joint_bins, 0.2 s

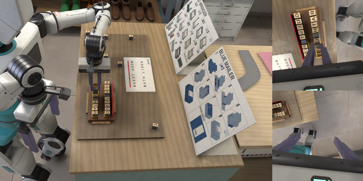R joints 143 49 -102 110 -48 105 -117, 328 -212 1177, 0 0 -100, 0 -100 0, 128. L joints 88 46 -76 126 96 -100 10, 349 158 972, 1 -2 -100, -94 -33 0, 21. Torso joints 350. Base. Camera 639 -565 1893, -9 64 -76, 96 25 10

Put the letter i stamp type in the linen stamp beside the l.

128 128 128 128 128 128 128 255 122 129 124 130 120 132 128 35 128 128 128 128
